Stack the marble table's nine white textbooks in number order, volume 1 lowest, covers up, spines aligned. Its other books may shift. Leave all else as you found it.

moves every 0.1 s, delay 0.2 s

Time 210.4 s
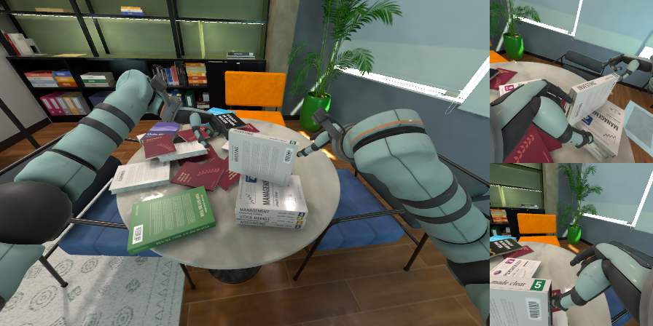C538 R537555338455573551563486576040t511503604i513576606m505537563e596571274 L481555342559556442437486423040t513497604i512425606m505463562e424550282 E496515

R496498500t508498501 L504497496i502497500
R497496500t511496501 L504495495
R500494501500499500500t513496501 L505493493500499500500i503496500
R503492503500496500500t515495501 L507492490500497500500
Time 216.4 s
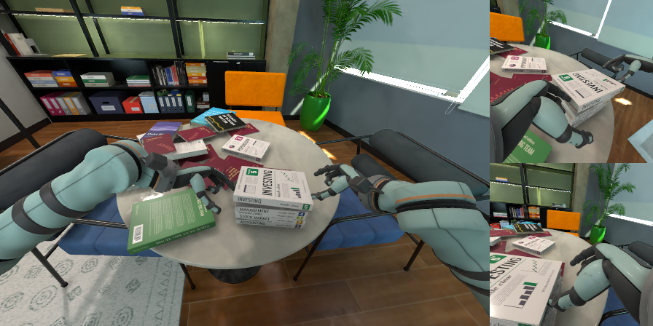C538 R543573322443574535538486591042t515502604i513576606m505537563e611586252 L488573311573556462463486408042t513497604i512421605m505463562e392571263 E496515

R498505500 L503505499
R498503499t511496499 L502503498i504496500
R498502500t509495500 L502502498i503494500
R498501500t507494500 L502501498i503492500
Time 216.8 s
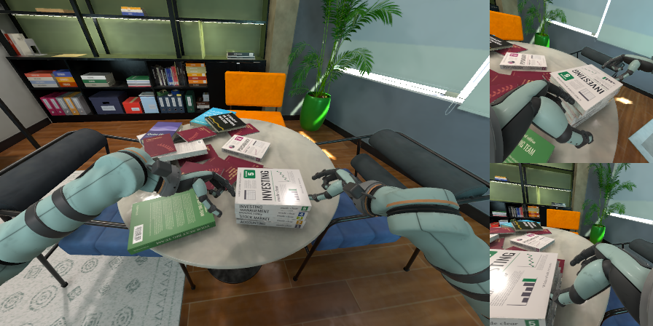C538 R543577324443574536538486591036t518508604i513576606m505537563e610589250 L488577312573556461462486409038t513497604i516430606m505463562e393574263 E496515

Rt505493500 Li502491500
Rt504493500 Li501490499
Rt502492499 Li500489499
Rt501491499 Li500488499
Rt500490499 Li499488499
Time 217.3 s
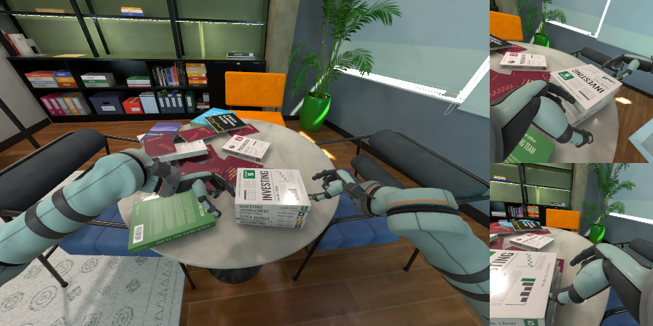C538 R543577324443574536539486591036t519508605i513576606m505537563e610590250 L487577312573556461461487409038t513497604i517429606m505463562e393575263 E496515

Rt500490500 L504501499i499488498
R497501500500501500500t500490500 L504501501i498489498
R498501500500503500500t500491500e493506503 L505501503499503500500
R499502500500504500500t500491499 L505501505499505500500i498492498
